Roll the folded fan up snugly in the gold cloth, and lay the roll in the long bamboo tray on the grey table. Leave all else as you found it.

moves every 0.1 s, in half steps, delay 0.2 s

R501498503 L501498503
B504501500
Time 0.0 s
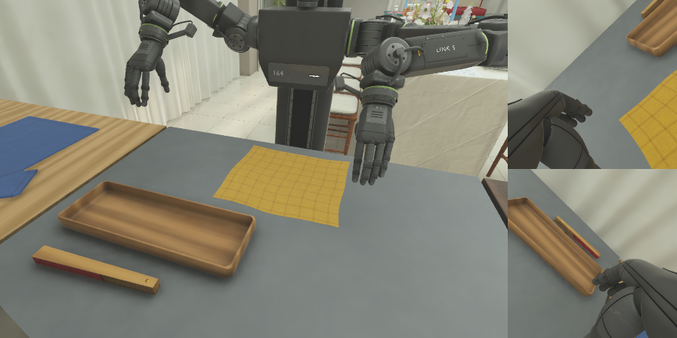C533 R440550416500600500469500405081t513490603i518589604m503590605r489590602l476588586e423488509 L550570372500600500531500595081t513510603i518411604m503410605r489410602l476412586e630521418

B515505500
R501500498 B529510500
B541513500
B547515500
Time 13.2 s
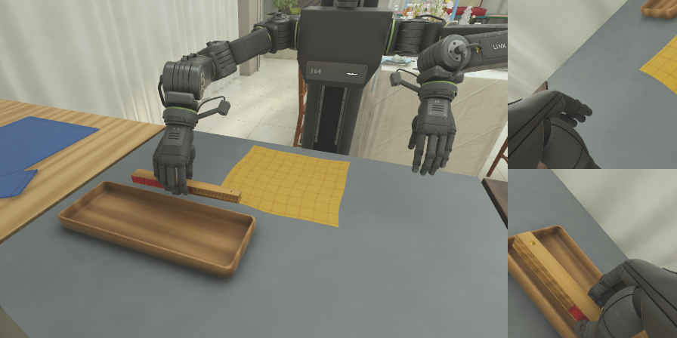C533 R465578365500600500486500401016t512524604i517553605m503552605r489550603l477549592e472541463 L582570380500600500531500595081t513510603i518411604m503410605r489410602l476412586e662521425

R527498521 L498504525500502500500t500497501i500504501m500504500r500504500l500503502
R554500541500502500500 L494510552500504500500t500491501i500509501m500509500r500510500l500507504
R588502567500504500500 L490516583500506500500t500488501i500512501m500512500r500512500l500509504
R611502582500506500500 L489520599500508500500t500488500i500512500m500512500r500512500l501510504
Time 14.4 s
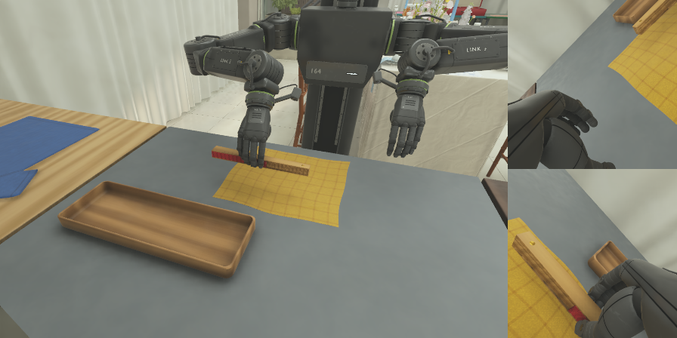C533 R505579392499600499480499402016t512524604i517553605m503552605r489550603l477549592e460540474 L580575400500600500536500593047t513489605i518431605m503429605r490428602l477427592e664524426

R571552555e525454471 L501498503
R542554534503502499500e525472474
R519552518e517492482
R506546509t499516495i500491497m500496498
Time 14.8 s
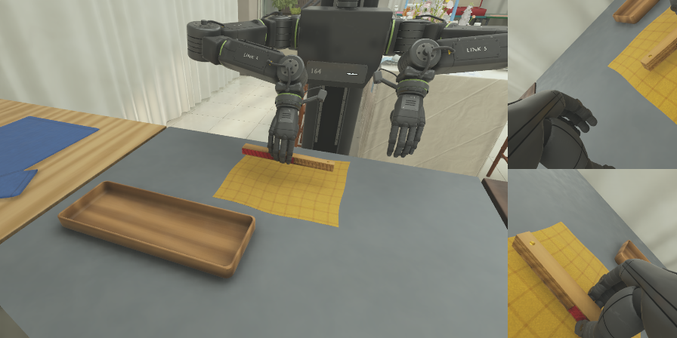C533 R520586403499600499478499402016t512524604i517553605m503552605r489550603l477549592e463529470 L580575400500600500536500593050t513492605i518429605m503429605r490428602l477427592e664524426

R501534506t500506498i500497499m500499499r500499500
Rt500499500i500501500m500501500r500501500l500501500
Rt500499500m500501500r500502500l500502500
Rt500499500i500502500m500502500r500502500l500503500
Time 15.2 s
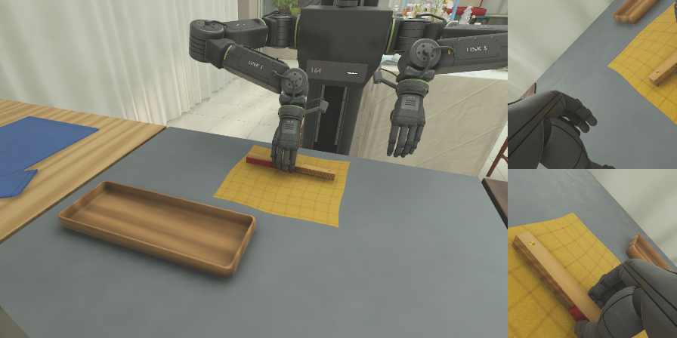C533 R522593405500600500478500402018t512523604i517554605m503552605r489550603l477549592e465529468 L580575400500600500536500593050t513492605i518429605m503429605r490428602l477427592e664523426

Rt500498500i500502500m500503500r500503500l500503500
Rt500495500i500506500m500506500r500507500l500507500
Rt500494500i500507500m500508500r500511499l500510500
Rt500496500l500510500
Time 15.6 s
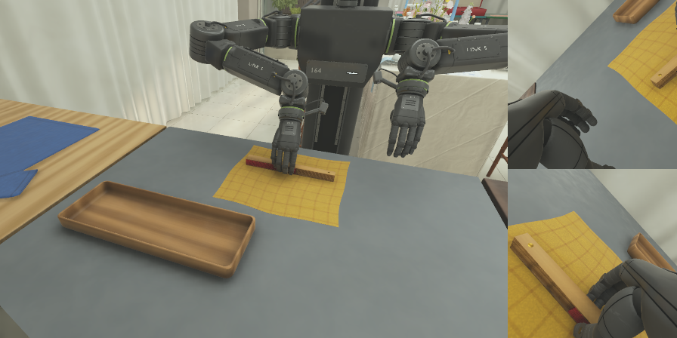C533 R522593405500600500478500402023t512520604i517556605m503555605r489553603l477553592e465529468 L580575400500600500536500593050t513492605i518429605m503429605r490428602l477427592e664523426

Ri501503500l500508500
hold
hold
hold
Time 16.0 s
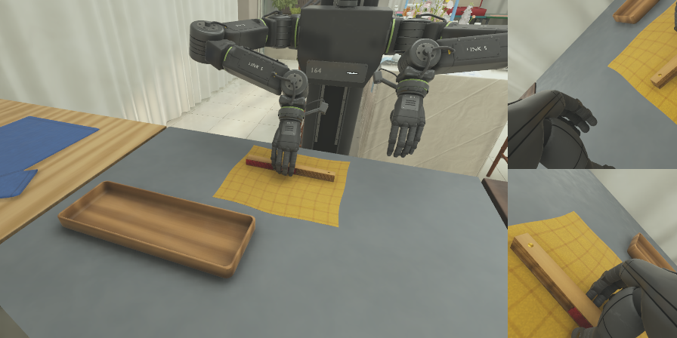C533 R522593405500600500478500402034t512516604i517563605m503562605r489563602l477564592e465529468 L580575400500600500536500593050t513492605i518429605m503429605r490428602l477427592e664523426

hold
hold
hold
L499498504
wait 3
R497470505500502500500t501498500i500502500m500503500r500502500l500503500 L481506511e477486487
R490446515500504500500t501492500i500508500m500508500r500508500l500506500e491456513 L462514520e455480474
R469440546497512501500e479430531 L444522530e433466464
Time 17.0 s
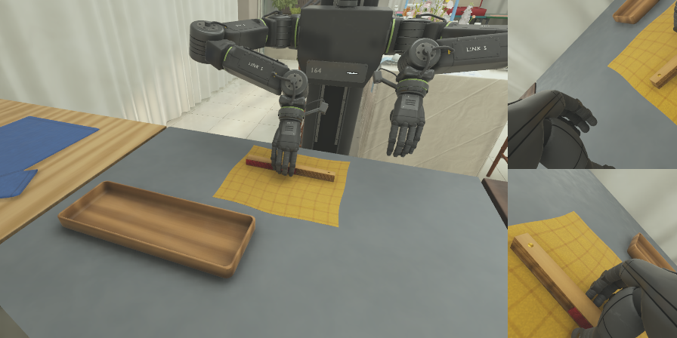C533 R522593405500600500478500402034t512516604i518563606m503562605r489563602l477565592e465529468 L580575400500600500536500593050t513492605i518429605m503429605r490428602l477427592e664523426

R448456581494522501500l500505499e469414549 L437524532497500501500e424462463
R436482609496524502500t500498500e457432567 L433524534e414454463
R434502622497520501500e450462577 L433526534e409456467
R444514612500514500500l500501500 L433526534e404460471
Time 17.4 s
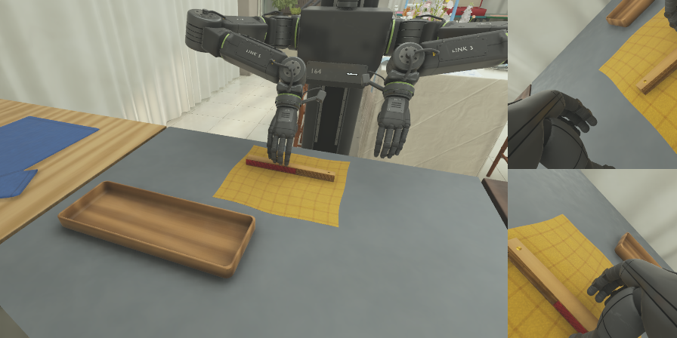C533 R518586410499600498473498404049t513509604i518570606m503570605r489571602l477571592e462521472 L573578403500600500536500593050t513492605i518429605m503429605r490428602l477427592e656519422

R458518595 L434528533499500502500e400466476
R475514563 L434526533e403478480
L436526534499500502500e402482484
L440524532e406484489
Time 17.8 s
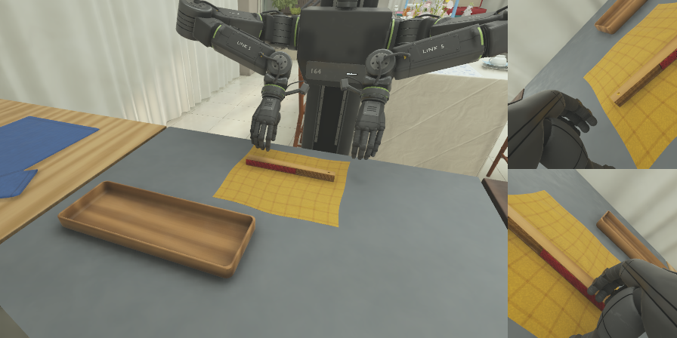C533 R509587427499600497464497407050t513508604i518571606m503570605r489571602l477573591e454517484 L562582409500600499536501593050t513492605i518429605m503429605r490428602l477427592e641513417

L448522527497500501500e418490493
L465514520
hold
hold
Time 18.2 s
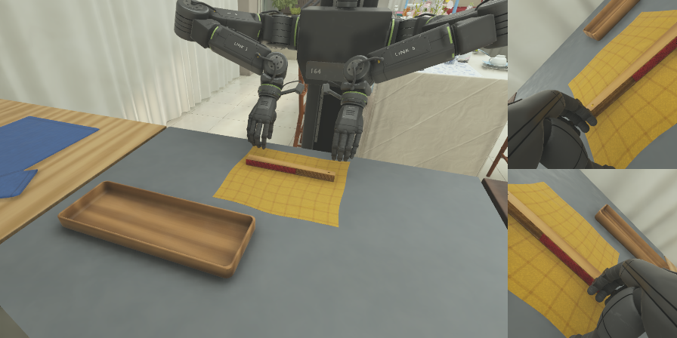C533 R507588431499600497464497407050t513508604i518571606m503570605r489571602l477573592e453517487 L552586414499600498536502593050t513492605i518429605m503429605r490428602l477427592e626510415

L501500503
hold
hold
hold
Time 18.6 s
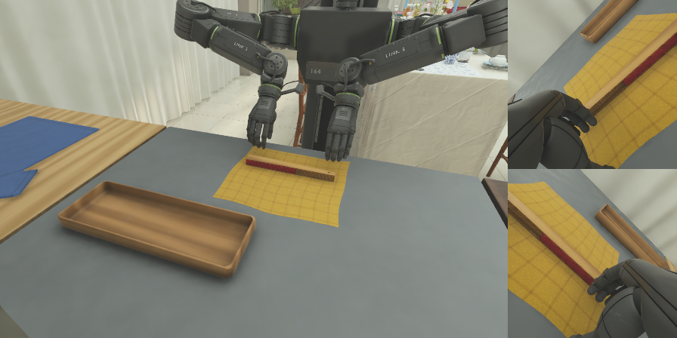C533 R507588431499600497464497407050t513508604i518571606m503570605r489571602l477573592e453517487 L550587415499600497536503593050t513492605i518429605m503429605r490428602l477427592e622510415

hold
hold
L503498499
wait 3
R497508493 L498510492
R494518484 L494520484
R491526477 L491528477
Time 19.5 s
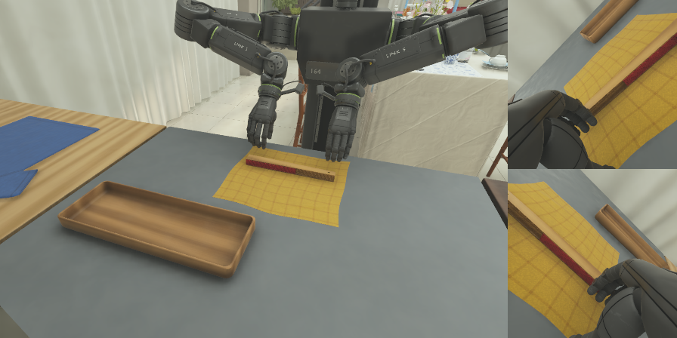C533 R507588431499600498464497407050t513508604i518571606m503570605r489571602l477573592e453517487 L550587415499600497536503593050t513492605i518429605m503429605r490428602l477427592e623510415

R493530478 L493528478
R495526487 L496526485
R497524493 L498522492
L499514497
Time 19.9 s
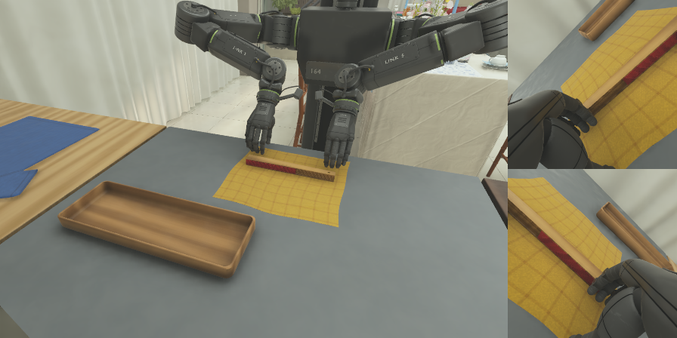C533 R506591428499600498464497407050t513508604i518571606m503570605r489571602l477573592e453519486 L549591411499600497536503593050t513492605i518429605m503429605r490428602l477427592e622513414

hold
L502504501
hold
hold
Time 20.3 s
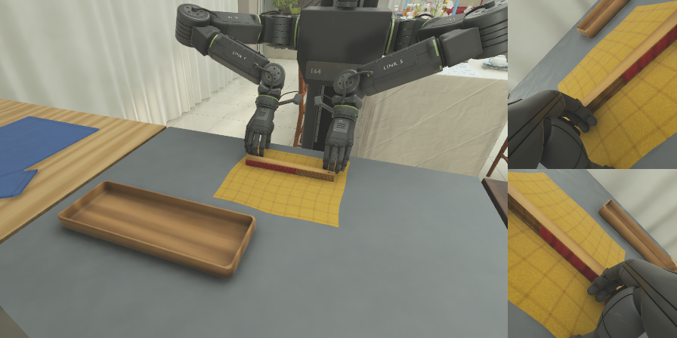C533 R505594427499600498464497407050t513508604i518571605m503570605r489571602l477573592e453521485 L548594410499600497536503593051t512492605i518429605m503429605r490428602l477427592e621515414

Rt500503500i500498500m500497500r500497500l500497500 Lt500497500i500503500m500503500r500503500l500501500
Ri500499500m500499500r500494500l500494500 Lt500498500i500502500m500501500r500507500l500506500
Rt500509500i500496500m500498500 L502502501t501492500i500504500m500502500l500506500
Rt501515499i500494500m500497500r500496500l500496500 Lt501486499i500506500m500503500r500505500l500505499
Rt501517498i500492499m500496499r500497500 Lt501483498i500508499m500504499
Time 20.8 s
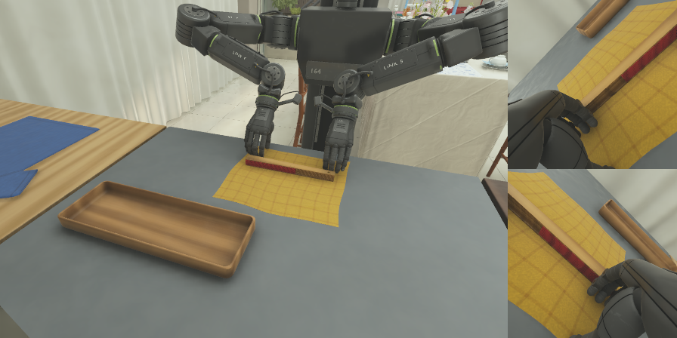C533 R505594427499600498464498407048t513508604i518570606m503569605r489567602l477569592e453521485 L548594410499600498536502593049t512492605i518431605m503431605r490433602l477431592e621515414

R500502500t501515498i500492499m500495500r500496500l500497500 Lt501485497i500508499m500505499r500503500l500503500
Rt500492501i500502500m500500501r500502500l500502500 Lt500506500i500497500m500501500r500497500l500497500
Rt499486502m500502501l500503500 Lt499513502m500499501
Rt499482502i500506501 Lt499516502i500494501
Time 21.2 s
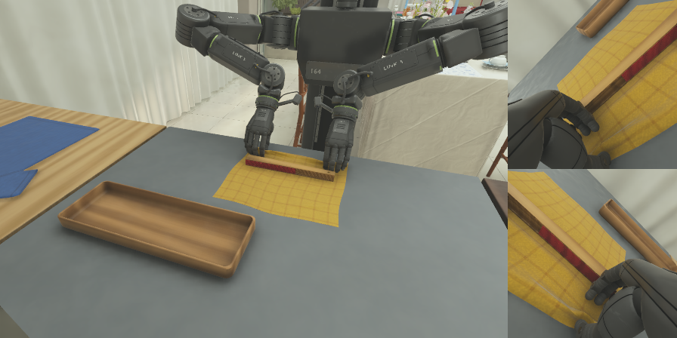C533 R505594427499600498464498407025t513525603i518561605m503564605r489563602l477565592e453521485 L548594410499600498536503593026t513476603i518440604m504435605r490437602l477435592e621515414

Rt499490501i500498500m500497500r500498500l500497500 Lt499505501i500502500m500502500r500503500l500503500
Lt500496500i500503500m500501500r500507500l500506500
Rt500498500l500497500 Lt501487498i500505499m500503499r500506500l500506500
Rt500499500 Lt501482497i500506499m500503499
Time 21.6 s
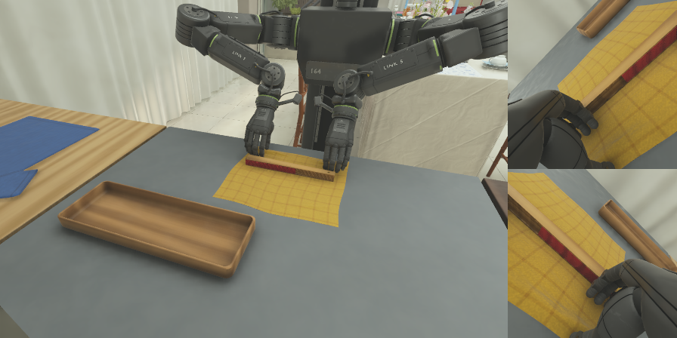C533 R505594427499600498464497407041t512511605i518565606m503565605r489565602l477567592e453521485 L548594410499600497536503593040t512488604i518435605m503435605r490435602l477433592e621515414

Rt500501500 Lt501484497i500506499m500504499r500502500l500502500
Rt500502500 L500500500t500507501i500498501m500501500r500498500l500498500
Rt500503500 Li500496501m500500501
Rt500504500 Lt499512502r500497500
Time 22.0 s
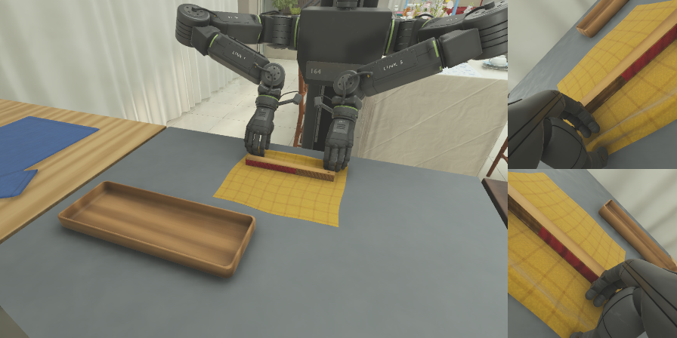C533 R505594427499600498464498407039t512511605i518563605m503563605r489564602l477565592e453521485 L548594410499600497536503593019t513471602i518442604m504438604r490440602l477438592e621515414

Rt500504500 Lt499508501
Ri500497500m500497500r500497500l500497500 Lt500500501i500502500m500502500r500503500l500503500
Rt500506500i500496500m500496500r500495500l500496500 Lt500498500i500501500m500501500r500506500l500505500
Lt500492499i500504500m500502500
Rt501506500 Lt501486497i500506499m500504499r500504500l500504500
